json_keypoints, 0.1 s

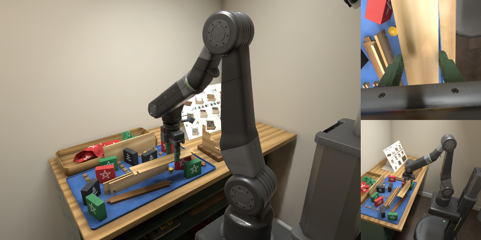R 427 21 131, 0 1 -100, -100 7 0, 54. Base. Camera -268 495 618, 75 -56 -36, -60 -80 -2
{"arm": {"points": [426.9, 19.7, 250.7, 463.8, 18.5, 130.7, 390.0, 23.5, 130.7]}, "base": [0.0, 0.0, 0.000]}

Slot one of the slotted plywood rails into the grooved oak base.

{"arm": {"points": [435.2, -46.6, 266.2, 466.9, -48.5, 146.1, 402.8, -44.1, 146.3]}, "base": [0.0, 0.1, 0.001]}
